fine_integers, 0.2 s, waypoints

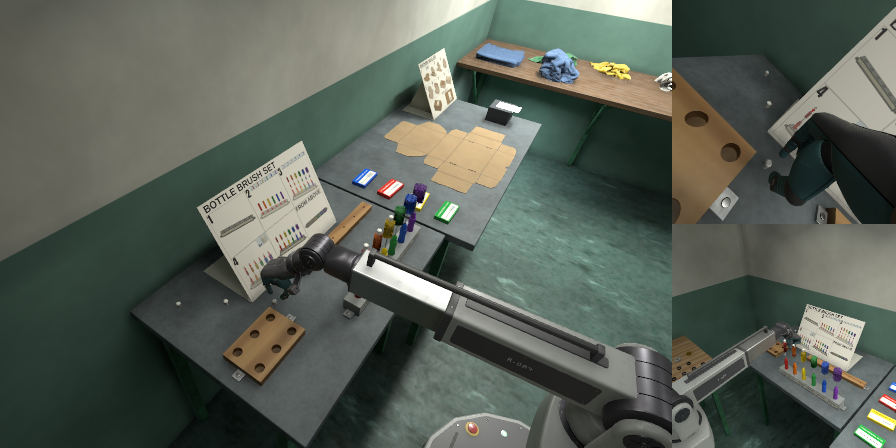R 815 115 38, 0 -1 -100, 98 17 0, 8, tips 15 28 122, 15 67 123, 6 36 87, -8 31 78, -18 32 70. Base. Camera 353 583 874, 39 -64 -66, -82 -57 6
81532,11538,3827,20189,24045,-93,843,1531,2809,12164,1539,6690,12269,601,3615,8675,-829,3108,7806,-1819,3201,7030,0,0,0

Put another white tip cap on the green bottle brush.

81458,12018,2818,20190,24046,-96,810,1544,2801,12166,1563,6623,12258,600,3608,8677,-829,3097,7762,-1800,3199,7064,-8,11,1
